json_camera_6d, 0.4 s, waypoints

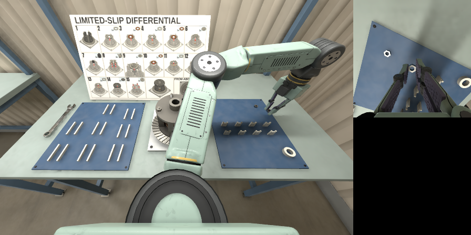R 442 -41 551, 0 64 77, 42 70 -58, 16. Base. Head 0 50. Camera 458, 0 -64 -77
{"arm": {"position": [0.442, -0.041, 0.551], "rotation": [0.907, -0.324, 0.269, 0.421, 0.698, -0.580], "gripper": 0.016}, "base": [0.000, 0.000, 0.000], "head": [0.001, 0.873]}

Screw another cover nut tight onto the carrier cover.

{"arm": {"position": [0.359, -0.062, 0.524], "rotation": [0.628, -0.596, 0.501, 0.778, 0.482, -0.403], "gripper": 0.010}, "base": [0.000, 0.000, 0.000], "head": [0.001, 0.873]}
